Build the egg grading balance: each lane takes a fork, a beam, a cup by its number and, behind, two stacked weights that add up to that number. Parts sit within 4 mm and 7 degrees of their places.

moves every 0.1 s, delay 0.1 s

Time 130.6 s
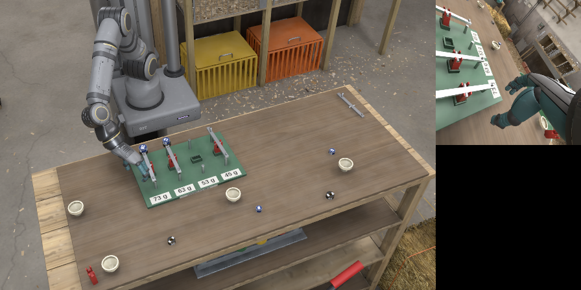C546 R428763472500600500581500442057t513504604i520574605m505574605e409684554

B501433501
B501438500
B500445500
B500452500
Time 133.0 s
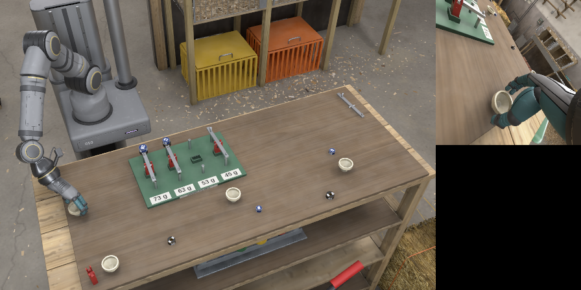C546 R389779456500600500582500443057t513504604i520574605m505574605e369688533

hold
Rt500504500i500497500m500497500
Rt500510500i500491500m500492500
Rt500513500i500488500m500488500
Rt500502500i500499500m500499500
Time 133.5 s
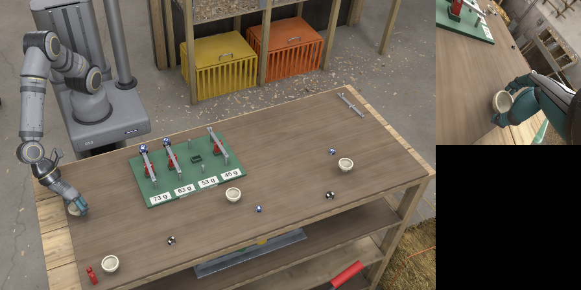C546 R389780456500600500582500443043t513512604i520567605m505567605e369688533

Rt500505500i500499500m500499500
Rt500510499i499497500m500498500
Rt500513498i499494499m500494499
hold
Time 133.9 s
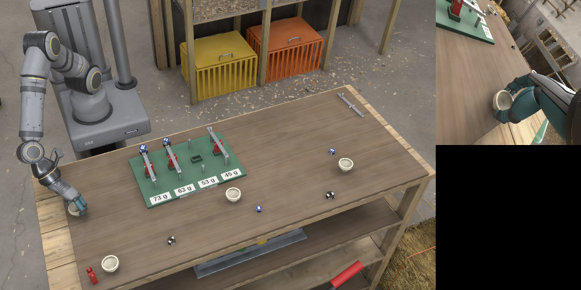C546 R389780456500600500582500443040t513515604i520566605m505567605e369688533

Rt501511498i500492499m500493499
hold
Rm500493499
Rt501512498i499494499
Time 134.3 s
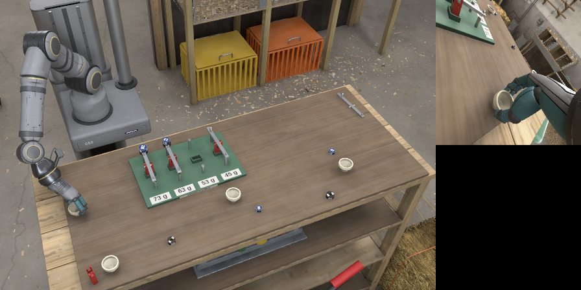C546 R389780456500600500582500443038t513515604i520565605m506566605e369688533

hold
R500499500
R501494500
R504487501500499500500
R514474505500495500500
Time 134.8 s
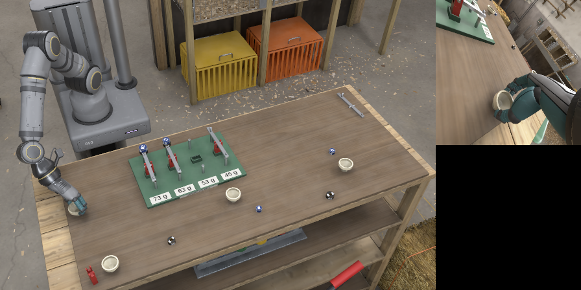C546 R389779456500600500582500443038t513515604i520565605m506566605e370687533

R527462510500490500500
R544452516499485500500
R557448521499480500500
R566452524499477500500
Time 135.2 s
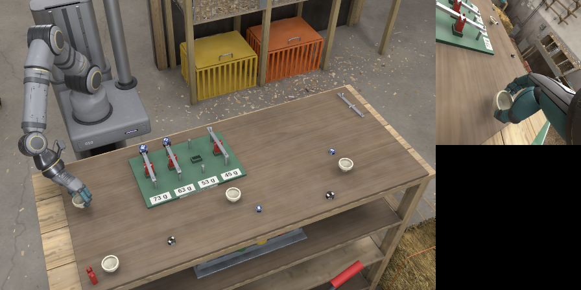C546 R398768459500600500587500451038t513515604i520565605m506566605e374683539

R570459526499475500500
R571472527500475500500
R572484527500475499500
R572493527500475499500
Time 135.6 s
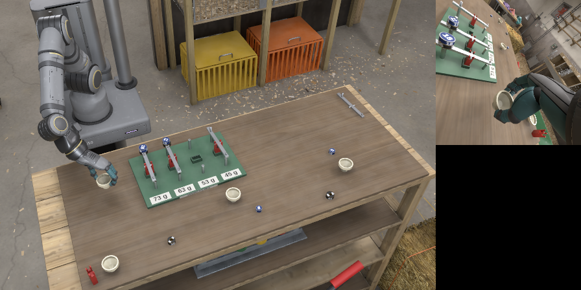C546 R419756467500600499597500475038t513515604i520565605m506566605e379681543

R570499526500476499500
R563505523499478499500
R553510520499481499500
R537514513499487499500
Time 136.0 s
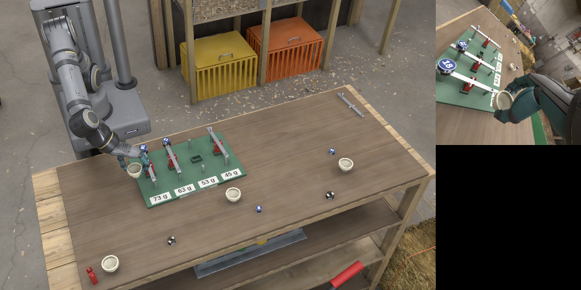C546 R439756475501600498600499499038t513515604i520565605m506566605e383683539

R522514508
R510510503
hold
hold
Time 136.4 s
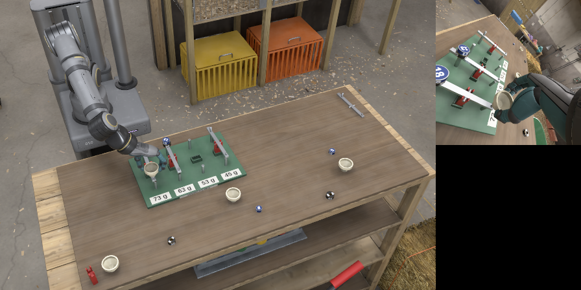C546 R447760478502600498600499508038t513515604i520565605m506566605e384685537

hold
R499500500
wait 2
R499501500
R498503500
R498506500
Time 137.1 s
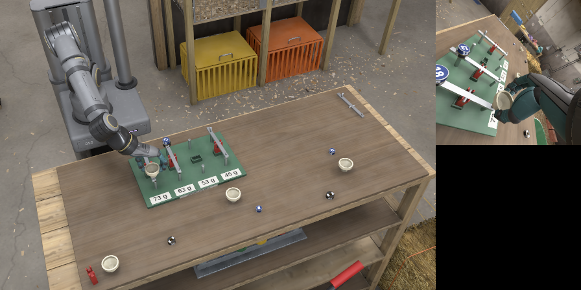C546 R447760478502600498600498508038t513515604i520565605m506566605e384685537

R498507500
R499508500
R500507500
R501507501
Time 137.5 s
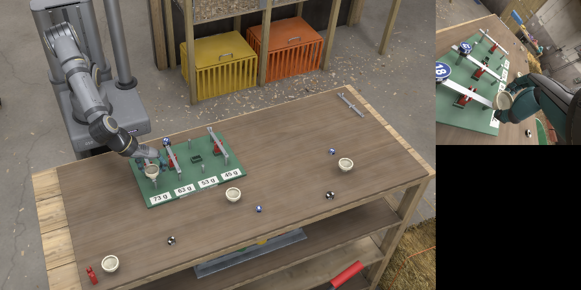C546 R447763478502600498600498508038t513515604i520565605m506566605e384685536

R502506501
hold
hold
hold
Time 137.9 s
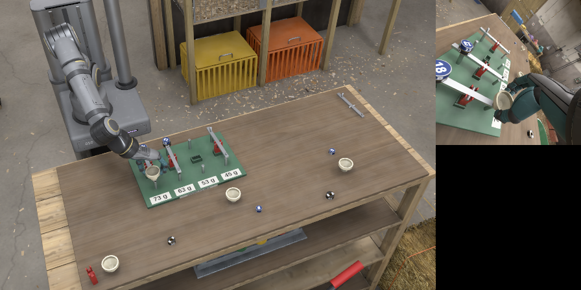C546 R447764478502600498600498508038t513515604i520565605m506566605e384685535

R499499499t501511499i500495500
Rt500505500i500498500m500497500
Rt500499500i500501500m500501500
hold
Rt500499500i500502500m500502500
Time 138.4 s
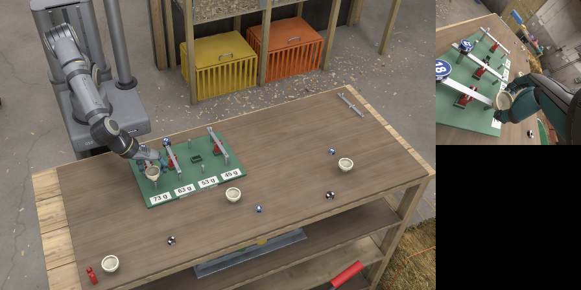C546 R447764478502600498600498508042t513513604i520567605m506567605e384685535

R500498500t500498500i500502500m500502500
R499492498500501500500t500496500i500504500m500504500
R498485493500503500500t500492500i500507500m500507500
R492480479500511501500m500505500
R487480462501521501500
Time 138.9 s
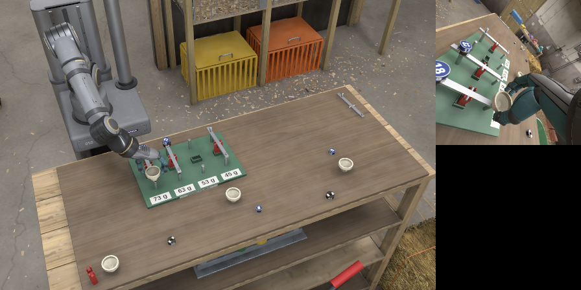C546 R446761476502600498600499505054t513506605i520573605m506573605e384685536

R480485444501532501500t500498500
R476491430501540500500
R473496423500545500500
R471498419500547500500
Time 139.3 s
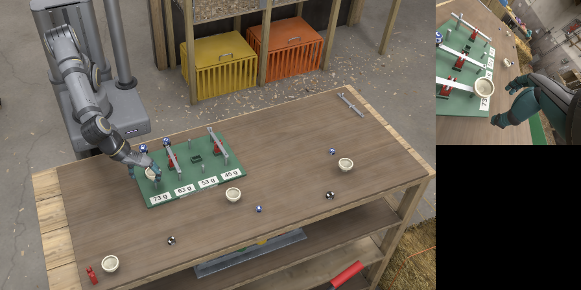C546 R440757458500600499595500469057t513504605i520574605m506574605e385687532

R471500418500547500500
R470503417500548500500
R471512417500548500500
R471522418500547500500
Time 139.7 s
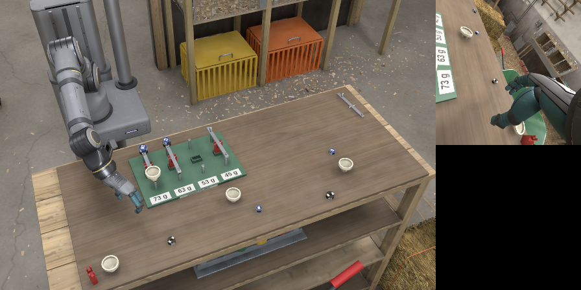C546 R432757437500600500573501432057t513504605i520574605m506574605e390694523

R474533424499544500500
R477540433499538500500
R484537452499528501500
R490529471499517501500
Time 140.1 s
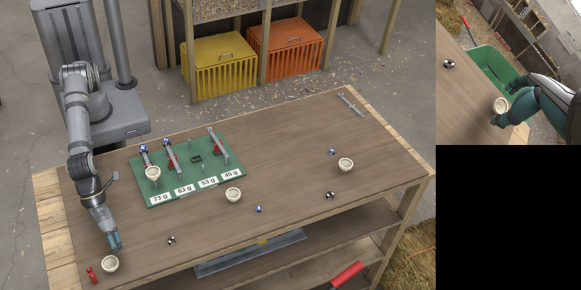C546 R425767414500600501537501407057t513504605i520574605m506574605e396712512

R496518486
hold
hold
hold
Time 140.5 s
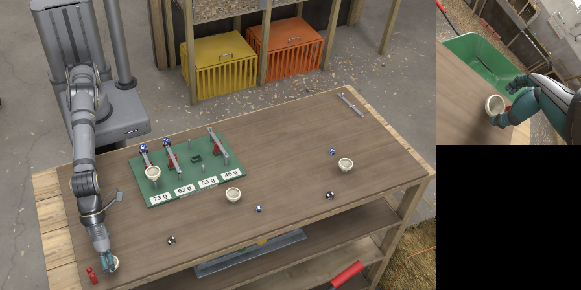C546 R423772409499600501527501404057t513504605i520574605m506574605e398717509

hold
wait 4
R499499501
hold
hold
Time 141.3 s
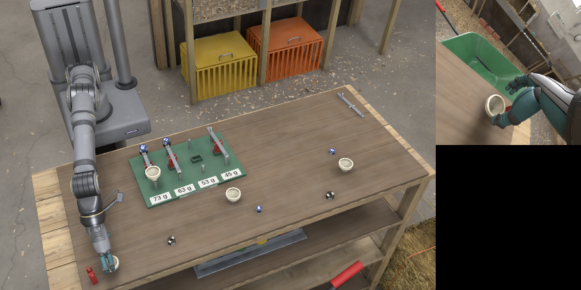C546 R423773409499600501527501404057t513504605i520574605m506574605e398717509

hold
hold
R500507500499501499500
R500513500
R500518500
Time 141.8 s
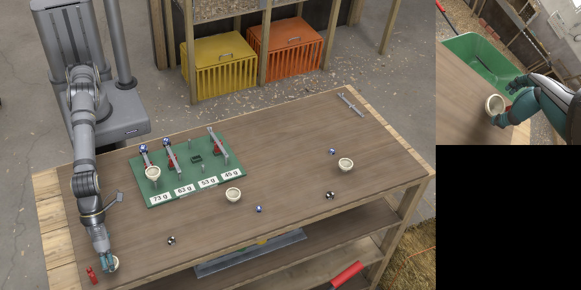C546 R423773409500600500526500404057t513504605i520574605m506574605e398717510

R500519500500501499500
R500515500
R500511500
R500505500
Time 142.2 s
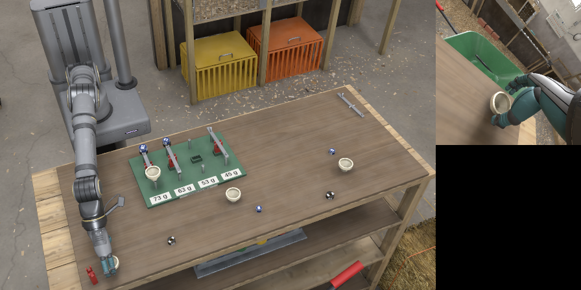C546 R423779409501600500525500403057t513504605i520574605m506574605e398718509

hold
hold
Rt500503500i500497500m500497500
Rt500508500i500491500m500492500
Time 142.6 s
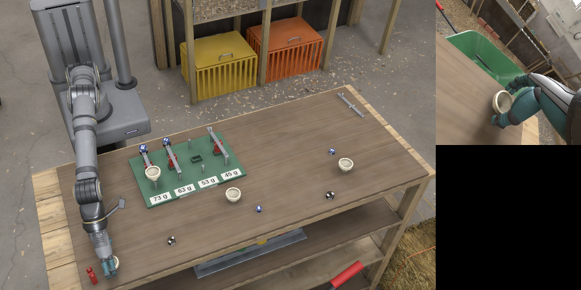C546 R423780409501600500525500403057t513505605i520574605m506573605e398718509

Rt500512500i500488500m500488500
Rt500511500i500489500m500490500
Rt500504500i500498500m500498500
Rt500507499i499499500m500498499
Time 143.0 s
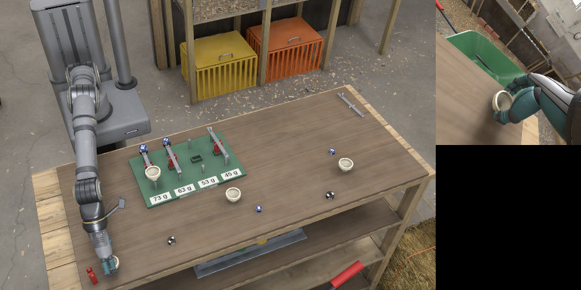C546 R423780409501600500525500403041t513511605i520564606m506565606e398718509

Rt501512498i499497499m500496498
hold
Rt501513498i499492499m500492498
hold
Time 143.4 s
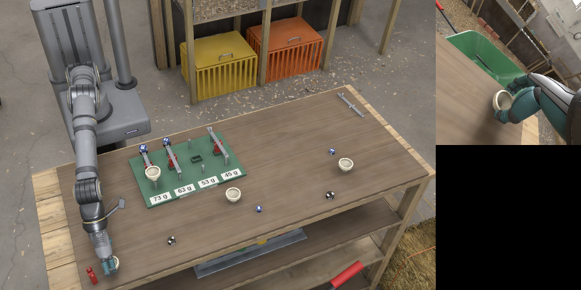C546 R423780409501600500525500403039t513514604i520565605m506565605e398718509

Rt500512498
hold
hold
R500493502
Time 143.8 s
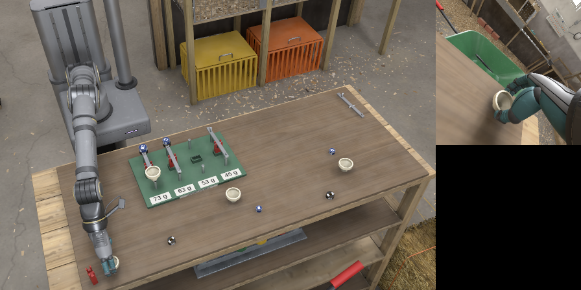C546 R423780409501600500525500403038t513513604i520564605m506564605e398718509

R502486505
R508471515
R515460528
R524449544
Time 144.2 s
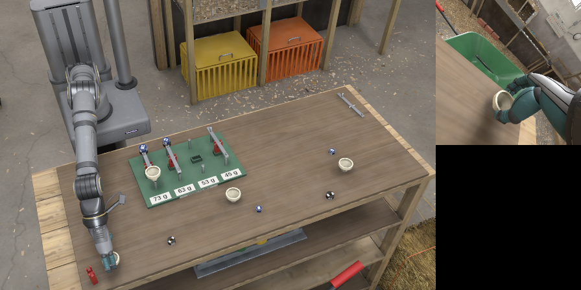C546 R425773412501600500525500403038t513513604i520564605m506564605e399712512

R530445557500500499500
R535445565
R537449569
R537461570500500499500
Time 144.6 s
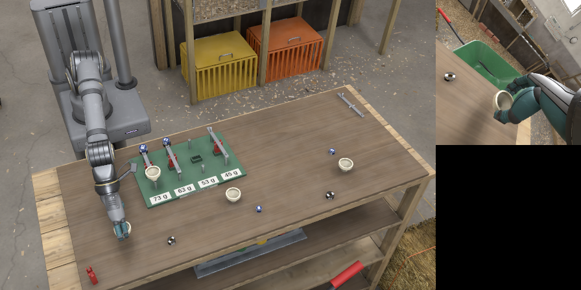C546 R436755432502600499525499403038t513513604i520564605m506564605e402694528

R537474570
R537486570501500499500
R538494570501499499500
R538498569
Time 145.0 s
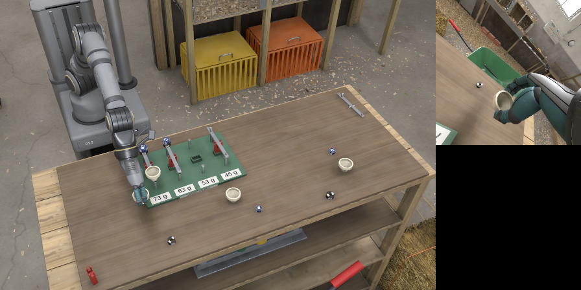C546 R446751451503600499525498403038t513513604i520564605m506564605e402685544

R538500569
R538504569501500499500
R537508568
R533517561
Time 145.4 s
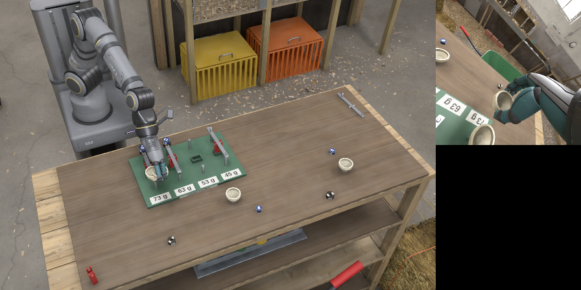C546 R458751472503600499526498403038t513513604i520564605m506564605e400681555

R528524552500500499500
R519525536
R512521522
R505513510
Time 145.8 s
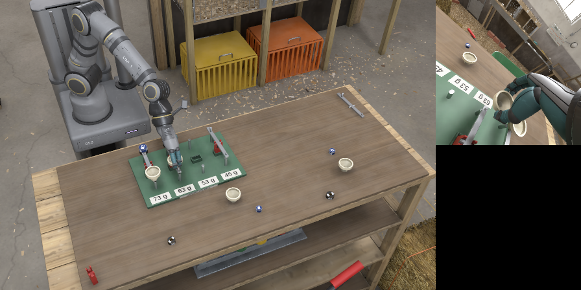C546 R465758485504600499526498403038t513513604i520564605m506564605e401680559

hold
hold
hold
hold
R500500499
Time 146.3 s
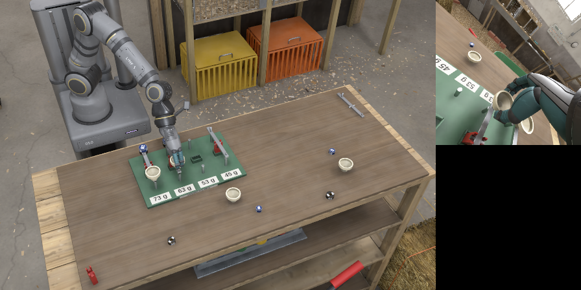C546 R466760486504600499526498403038t513513604i520564605m506564605e402681559

R500502499501500499500
R501504498502500498500
R500506498
R500507498
R499507499
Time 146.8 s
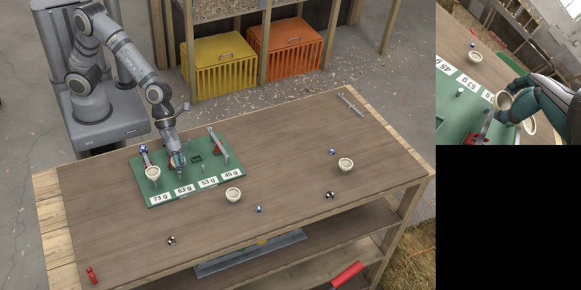C546 R466762486506600501526499403038t513513604i520564605m506564605e402681558

R499508499
R499507499
R499506499
hold
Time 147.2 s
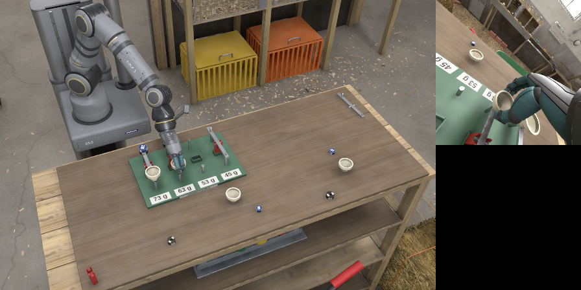C546 R466764486506600501526499403038t513513604i520564605m506564605e403681558

Ri500494499m499494499
hold
R500500500
hold
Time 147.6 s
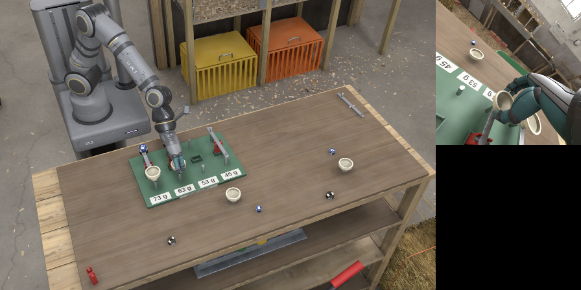C546 R466764486506600501526499403038t512513604i520564605m505564605e404681558

hold
Rt501507499i500497499m500497499
R499499499t500501500i500499500m500499500
Rt500499500i500501500m500501500
Rt500499500i500502500m500502500
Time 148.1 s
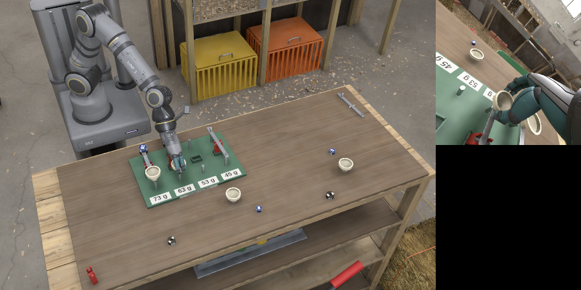C546 R466764486506600501526499403041t512512604i520565605m505565605e404681558

Rt500498500i500502500m500502500
R499498499t500498500i500503500m500503500
R499492499t500492500i500508500m500508500
R498484496t500494500m500507500
R491478486499498501500
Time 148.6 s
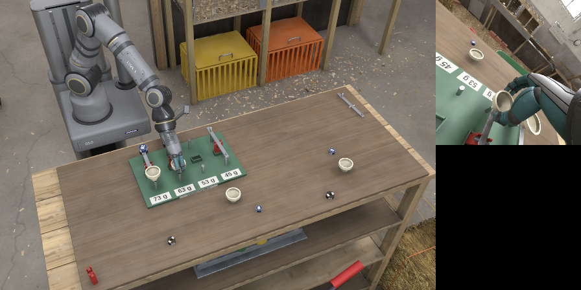C546 R466763486506600501526499403051t512507604i520571605m505571605e403681558

R482477472498496502500t500505500i500496500m500496500
R471483454498494503500
R462490440497492504500
R456495430496491504500t500505500i500495500m500495500
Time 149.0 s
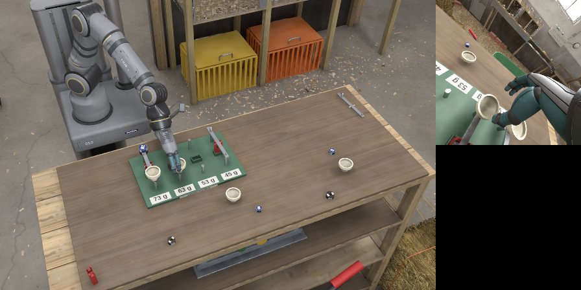C546 R461757478504600500530499405048t512509605i520570605m505570605e400681555

R452498425495491505500t500504500i500495500m500495500
R451499424495491505500i499498500m500498500
R450500423495491504500t500501500i500498500m500498500
R450500423495490504500t500502500m500498500
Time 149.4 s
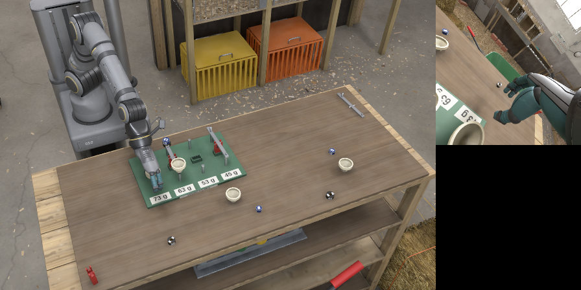C546 R446756453498600495540496408040t512513605i520565605m505565605e400684544

R450500423494490504500t501506499i500496499m500496499
R450500423494490504500t500502500i500499500m500499500
R450500424494490504500t500499500m500501500
R449504424494490503500
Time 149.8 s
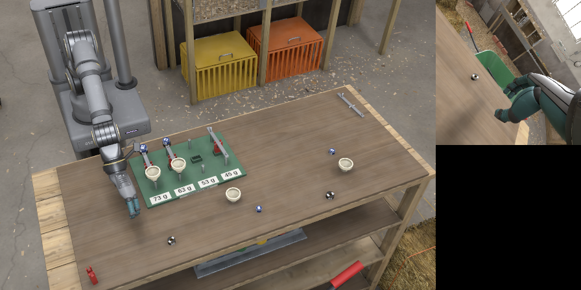C546 R433756432495599490548494412034t513516604i520563605m505563605e395692528

R450510425494490503500t500498500
R453520430494491503500
R459529437495492502500
R469531455496495502500
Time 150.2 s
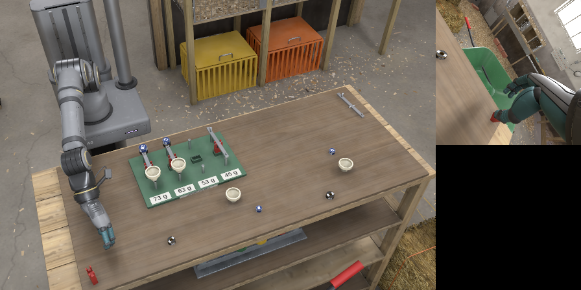C546 R419760410493599485557491418038t513514604i520564605m505564605e389710511

R480527472497497501500
R490517486
hold
R498503498
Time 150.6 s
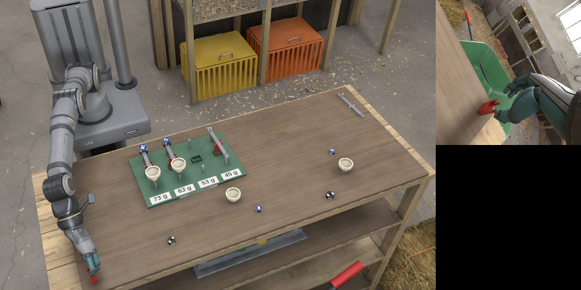C546 R412768400493598482560490421038t513514604i520564605m505564605e387722505

hold
hold
R500499500
R500500500
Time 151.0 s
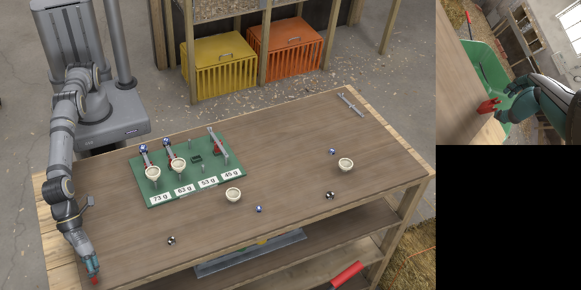C546 R412768400492598481560489421038t513514604i520564605m505564605e387722505

R501504500
R501511500500501500500
R501521500
R501529499
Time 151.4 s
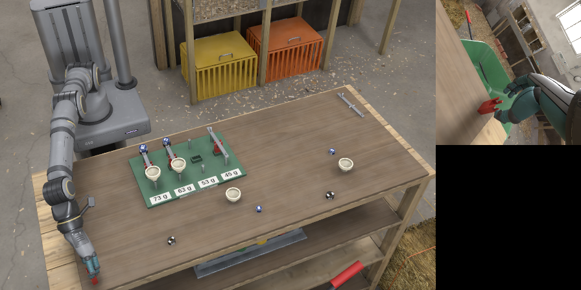C546 R412771400492598481560489420038t513514604i520564605m505564605e387722505

R501529500
R500524500
R500515500
R500509500
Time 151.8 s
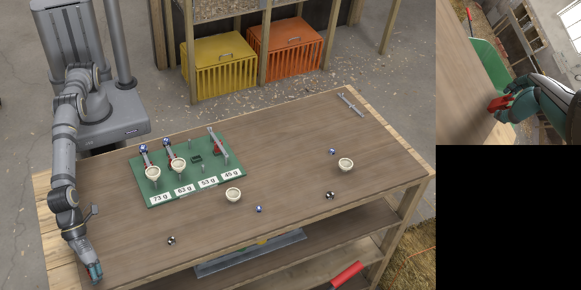C546 R413779400492598481559490420038t513514604i520564605m505564605e387725505

hold
hold
hold
Rt500503500i500497500m500497500
Rt500508500i500492500m500492500
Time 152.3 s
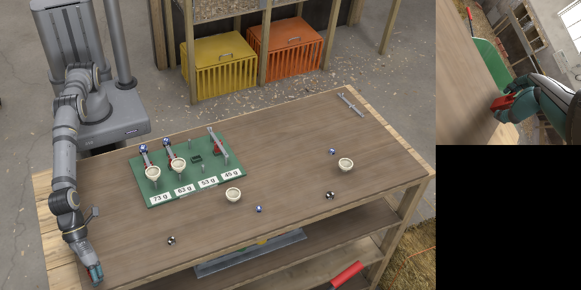C546 R413780400492598481559489420037t513514604i520564605m505564605e387725505

Rt500512500i500488500m500488500
Rt500502500i500499500m500499500
Rt500506499i499498499m500498499
Rt501511497i499497498m500497498
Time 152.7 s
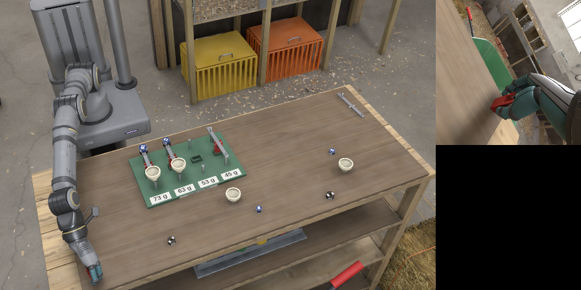C546 R413780400492598481559490420025t513520604i520558605m505558605e387725505

Rt501513497i499494499m500494498
Rt501512497i499493499m500494498
Rm500494498
Rt501512497i499492498m500493498
